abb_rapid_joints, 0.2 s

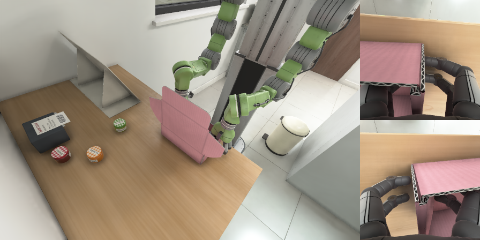R joints -7 -4 25 85 147 121 60, 495 -112 12, 13 15 -98, 3 99 16, 44, tips 18 -22 130, 18 39 138, -18 33 131, -18 -28 131. L joints -12 -3 28 78 141 118 61, 503 104 3, 13 -4 -99, 3 100 -4, 5, tips 17 11 129, 18 -10 129, -18 -10 129, -18 11 130. Torso joints 733. Base. Camera 981 202 619, -59 -37 -72, -63 77 11
T_ROB_R: MoveAbsJ [-6.9,-3.7,24.8,85.0,146.7,120.8,59.5], vmax, fine, tool0;
T_ROB_R: g_MoveTo 44.2;
T_ROB_R: Set_thumb [18.5,-21.6,130.3];
T_ROB_R: Set_index [18.4,38.6,138.1];
T_ROB_R: Set_middle [-18.4,33.4,130.6];
T_ROB_R: Set_ring [-18.4,-28.0,130.7];
T_ROB_L: MoveAbsJ [-12.0,-2.9,28.1,78.4,140.9,118.1,60.9], vmax, fine, tool0;
T_ROB_L: g_MoveTo 4.6;
T_ROB_L: Set_thumb [17.5,10.6,129.0];
T_ROB_L: Set_index [18.4,-10.1,128.7];
T_ROB_L: Set_middle [-18.4,-10.1,129.1];
T_ROB_L: Set_ring [-18.4,10.8,129.5];
Set_torso [732.9];
Set_base [0.0,0.0,0.0];

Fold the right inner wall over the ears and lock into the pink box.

T_ROB_R: MoveAbsJ [-7.9,-3.3,25.0,84.3,143.9,121.1,59.7], vmax, fine, tool0;
T_ROB_R: g_MoveTo 43.4;
T_ROB_R: Set_thumb [18.5,-21.0,130.2];
T_ROB_R: Set_index [18.4,38.2,138.2];
T_ROB_R: Set_middle [-18.4,32.0,130.2];
T_ROB_R: Set_ring [-18.4,-28.5,130.1];
T_ROB_L: MoveAbsJ [-11.9,-2.2,26.9,77.3,141.9,116.6,61.3], vmax, fine, tool0;
T_ROB_L: g_MoveTo 0.0;
T_ROB_L: Set_thumb [18.3,-7.5,116.0];
T_ROB_L: Set_index [18.4,16.9,107.9];
T_ROB_L: Set_middle [-18.4,17.3,107.9];
T_ROB_L: Set_ring [-18.4,-17.0,107.5];
Set_base [0.0,0.1,0.0];
